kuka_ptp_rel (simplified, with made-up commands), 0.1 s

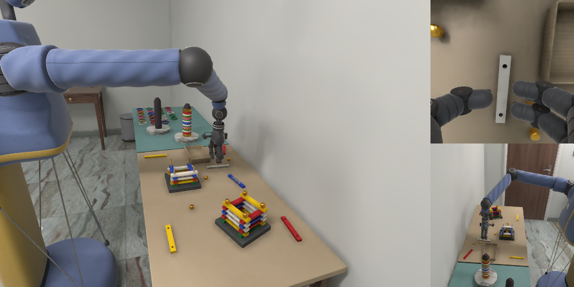R joints 96 24 -116 86 -68 8 70, 844 -121 49, -1 0 -100, 13 99 0, 22, tips 0 -23 158, 15 21 159, -15 22 160. Torso joints 680. Base. Camera 356 -1170 644, 38 84 -40, 92 -39 5

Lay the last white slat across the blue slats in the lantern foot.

PTP_REL {A1 -0.03, A2 -0.06, A3 0.00, A4 -0.10, A5 0.00, A6 0.01, A7 -0.03}
